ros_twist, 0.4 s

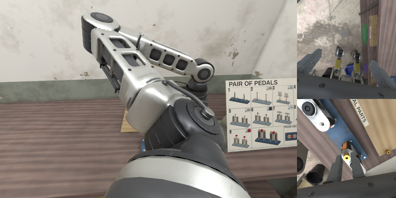R 8 -464 136, 0 0 -100, -3 -100 0, 20. L 452 109 357, 0 0 -100, 0 -100 0, 110. Base. Head -74 32. Camera 64 -87 458, 23 -82 -52, -96 -27 0

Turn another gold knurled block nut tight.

right_twist: {linear: {x: -0.001, y: 0.000, z: -0.001}, angular: {x: 0.00, y: 0.00, z: -0.24}}
right_gripper: {position: 0.008}
left_twist: {linear: {x: 0.000, y: 0.000, z: 0.000}, angular: {x: 0.00, y: 0.00, z: 0.00}}
left_gripper: {position: 0.110}
cmd_vel: {linear: {x: 0.000, y: 0.000}, angular: {z: 0.000}}
head: {pan: 0.00, tilt: 0.00}
